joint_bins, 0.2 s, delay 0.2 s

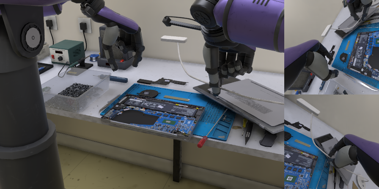R joints 39 43 -67 123 15 -90 81, 629 -257 121, 0 0 -100, 98 -21 0, 0, tips 26 70 218, 35 98 220, 4 76 130, -17 70 116, -37 69 105. L joints 41 36 -57 108 41 -64 18, 698 132 135, 0 0 -100, -76 65 0, 36, tips 26 -38 217, 26 -125 219, 11 -76 130, -17 -70 115, -37 -68 104. Torso joints 610. Camera -357 -435 577, 81 38 -44, 41 -91 -3

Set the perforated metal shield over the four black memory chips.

128 130 130 129 130 129 128 0 128 128 128 128 126 128 128 128 128 128 128 128 128 128 128 128 128 128 128 128 128 128 55 128 128 128 128 128 128 128 128 128 128 128 128 128 128 128 128
